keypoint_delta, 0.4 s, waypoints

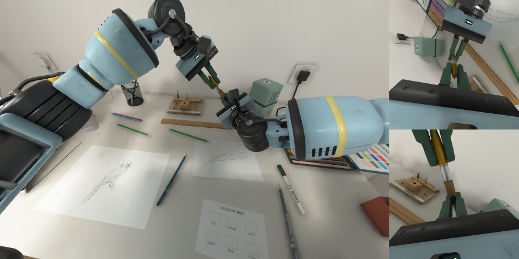R 114 244 435, -17 6 98, 76 -63 17, 10. L 63 178 417, 61 78 15, -73 63 -27, 14. Base. Camera 369, 0 68 73, 100 0 0

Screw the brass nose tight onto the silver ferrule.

R500499500507496502493508499 L501500499512486522490512480 B500500500
